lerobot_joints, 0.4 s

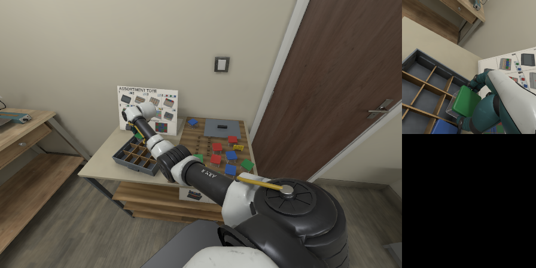R joints 57 -5 46 8 -67 -22, 708 -147 116, 2 -5 -100, 92 40 0, 48, tips 15 15 124, 24 78 126, 7 77 125, -10 41 63, -21 40 57. Torso joints 395. Base. Head -40 43. Camera 63 -55 661, 55 -46 -69, -64 -77 1
{"j1.pos": 57.2, "j2.pos": -5.1, "j3.pos": 45.7, "j4.pos": 7.6, "j5.pos": -66.8, "j6.pos": -22.1, "grip.pos": 50, "thumb_x.pos": 15.2, "thumb_y.pos": 14.9, "thumb_z.pos": 124.3, "index_x.pos": 23.7, "index_y.pos": 77.6, "index_z.pos": 125.7, "middle_x.pos": 6.6, "middle_y.pos": 77.3, "middle_z.pos": 125.2, "ring_x.pos": -9.7, "ring_y.pos": 40.9, "ring_z.pos": 62.8, "little_x.pos": -20.9, "little_y.pos": 39.7, "little_z.pos": 56.9, "t1.pos": 394.5, "forward.pos": 0.0, "left.pos": 0.0, "turn_left.pos": 0.0, "pan.pos": -39.5, "tilt.pos": 43.2}

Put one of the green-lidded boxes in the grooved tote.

{"j1.pos": 57.1, "j2.pos": -4.0, "j3.pos": 43.6, "j4.pos": 11.1, "j5.pos": -64.6, "j6.pos": -23.0, "grip.pos": 33, "thumb_x.pos": 15.7, "thumb_y.pos": 22.5, "thumb_z.pos": 123.6, "index_x.pos": 23.7, "index_y.pos": 74.6, "index_z.pos": 124.7, "middle_x.pos": 6.6, "middle_y.pos": 74.2, "middle_z.pos": 124.1, "ring_x.pos": -9.7, "ring_y.pos": 40.9, "ring_z.pos": 59.8, "little_x.pos": -20.9, "little_y.pos": 39.7, "little_z.pos": 54.9, "t1.pos": 394.5, "forward.pos": 0.0, "left.pos": -0.2, "turn_left.pos": 0.0, "pan.pos": -39.5, "tilt.pos": 43.2}
